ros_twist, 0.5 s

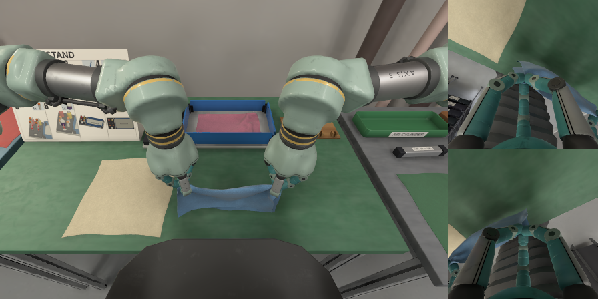R 349 -123 144, 0 0 -100, -87 -49 0, 0, tips 0 -9 145, 3 2 142, -9 5 145. L 351 95 143, 0 0 -100, 86 -51 0, 2, tips 0 10 145, 7 -1 147, -9 -4 147. Base. Head 0 48. Camera 104 0 537, 67 0 -75, 0 -100 0

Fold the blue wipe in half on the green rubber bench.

right_twist: {linear: {x: 0.051, y: -0.001, z: -0.058}, angular: {x: 0.00, y: 0.00, z: 0.00}}
right_gripper: {position: 0.000}
right_thumb: {thumb_x: 0.000, thumb_y: 0.000, thumb_z: 0.000}
right_index: {index_x: 0.000, index_y: 0.000, index_z: 0.000}
right_middle: {middle_x: 0.000, middle_y: 0.000, middle_z: 0.000}
left_twist: {linear: {x: 0.051, y: -0.001, z: -0.056}, angular: {x: 0.00, y: 0.00, z: 0.02}}
left_gripper: {position: 0.005}
left_thumb: {thumb_x: 0.000, thumb_y: 0.000, thumb_z: 0.000}
left_index: {index_x: 0.000, index_y: 0.000, index_z: 0.000}
left_middle: {middle_x: 0.000, middle_y: 0.000, middle_z: 0.000}
cmd_vel: {linear: {x: 0.000, y: 0.000}, angular: {z: 0.000}}
head: {pan: 0.00, tilt: 0.00}
